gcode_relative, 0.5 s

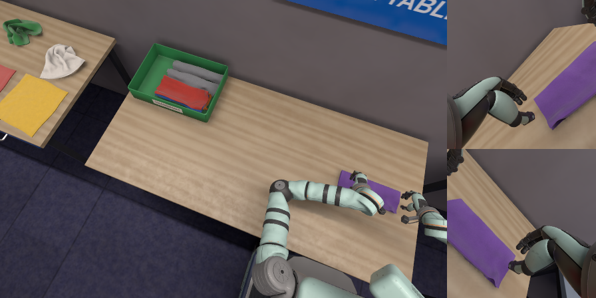R 540 -213 118, 7 0 -100, 100 0 7, 25, tips 13 20 105, 18 58 105, 3 59 105. L 542 -8 119, 7 0 -100, -100 1 -7, 26, tips 13 -20 104, 18 -58 106, 3 -59 105. Base. Camera 155 413 1122, 32 12 -94, 35 -94 0

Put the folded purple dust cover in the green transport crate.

T1 G91 G1 X-9.1 Y-14.5 Z-47.1 A0.1 B-0.8 C-1.2 S25.5
T2 G91 G1 X-6.1 Y-9.2 Z-47.5 A-0.1 B-0.7 C-0.6 S25.6
